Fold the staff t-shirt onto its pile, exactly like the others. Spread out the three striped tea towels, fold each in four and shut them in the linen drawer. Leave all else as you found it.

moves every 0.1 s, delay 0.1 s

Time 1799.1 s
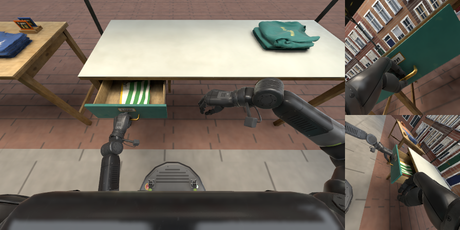C560 R534608316484598508410482540004t515538625i521556625m504556626r487557622l473559609e625580259 L434655333500579561499561421000t515464624i520450625m505449623r488448621l472450609e443628209 E500554

L500496520
L501496520502500499500i495514493r500502499l501501500
L501496519
L500496519i496514493
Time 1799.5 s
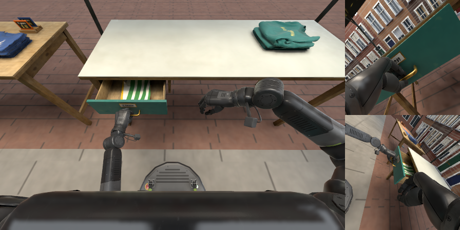C560 R534608316484598508410482540004t515538625i521556625m504556626r487557622l473559609e625580259 L434655340500578562499562422000t517463624i523451625m505450623r488448621l473450609e443629215 E500554

L500496519501499499500i497512494
L501496519502499499500i496513494l500502499
L501496519
L500495519502500499500i501509496r501503499
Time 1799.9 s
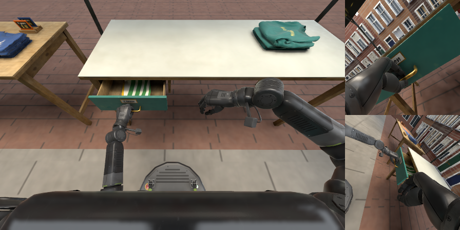C560 R534608316484598507410482540004t515538625i521556625m504556626r487557622l473559609e625580259 L434655348499577563500563423000t516463624i518451625m505450623r488448621l473449609e443631224 E500554

L500495519
L500495519
L500495519501500499500t504470486i500511496
L500495519502500499500l500502499
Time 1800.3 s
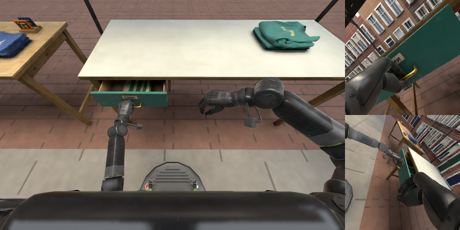C560 R534608316484598507410482540004t515538625i521556625m504556626r487557622l473559609e625580259 L434655355499577564499564423000t516463624i521450625m505450623r488448621l473449609e442631229 E500554

L500495519t503470486i499511495
L500496519i498512494
L500496519502499499500
L500495518i498511495
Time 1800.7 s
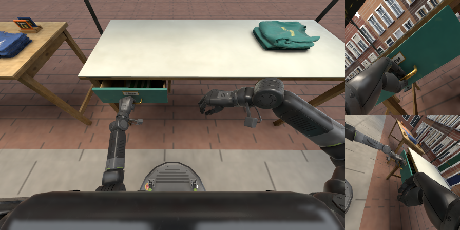C560 R534608316484598507410482540004t515538625i521556625m504556626r487557622l473559609e625580259 L434655363500576565499565424000t516463624i522451625m505450623r488449621l473449608e441631236 E500554

L500495518
L500495518501500499500
L500495515
L500495511
